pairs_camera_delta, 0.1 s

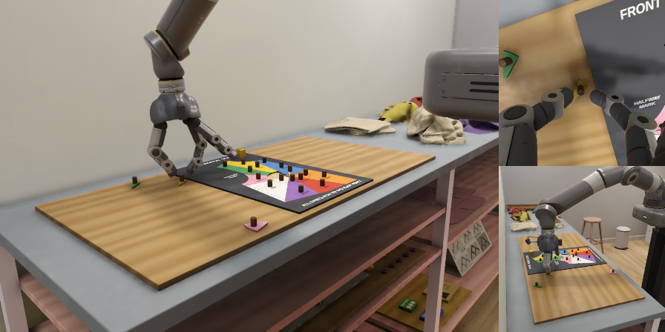R -162 0 1010, 7 96 28, 90 -18 39, 22, tips 0 -24 176, 30 125 157, 0 21 178, -30 125 157. Base. Camera 315, -3 -96 -26

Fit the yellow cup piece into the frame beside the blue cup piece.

position x=+0 y=+10 z=+3 rotation rx=+0.0 ry=+0.0 rz=+0.1 grip=-9 thumb thumb_x=+0 thumb_y=+5 thumb_z=+0 index index_x=+0 index_y=+0 index_z=+1 middle middle_x=+0 middle_y=-5 middle_z=+0 ring ring_x=+0 ring_y=+0 ring_z=+0 | base forward=+0 left=+0 turn_left=+0.0
